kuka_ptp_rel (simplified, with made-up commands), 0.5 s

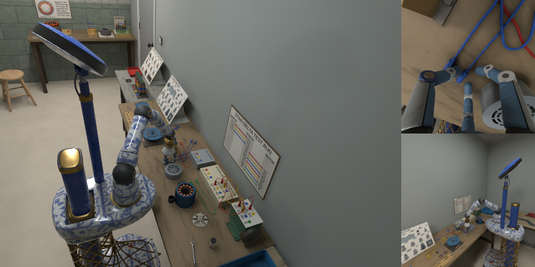R joints -61 51 -22 99 31 35 100, 399 338 14, 0 1 -100, 18 -98 -1, 32, tips 0 -24 146, 21 13 146, -21 13 145. Torso joints 586. Base. Camera -45 -969 1302, 37 72 -59, 92 -38 11

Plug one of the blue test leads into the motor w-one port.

PTP_REL {A1 -0.26, A2 0.28, A3 -0.01, A4 -0.41, A5 0.06, A6 0.11, A7 0.32}
GRIP(0.0)
SET_thumb({thumb_x 0.0, thumb_y 27.7, thumb_z -14.4})
SET_index({index_x -33.2, index_y -19.4, index_z -21.5})
SET_middle({middle_x 32.9, middle_y -19.2, middle_z -22.0})
